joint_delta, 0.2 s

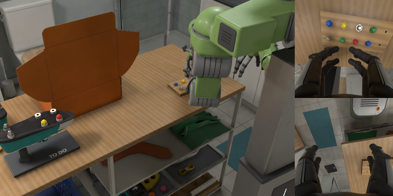R joints 24 -30 83 62 113 156 -1, 416 -344 112, 0 0 -100, 0 100 0, 126, tips 18 -74 147, 18 74 147, -18 74 147, -18 -74 147. L joints -33 18 53 35 130 136 -99, 515 -84 89, -4 1 -100, 17 -99 -2, 24, tips 18 20 146, 18 -20 147, -18 -20 146, -18 20 146. Torso joints 744. Base. Camera -613 790 982, 71 -38 -59, -47 -88 1

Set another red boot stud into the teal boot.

R500499502500500501499500 L475571407490552426530499t500500500i500499500m500500500r500499500 B500500500
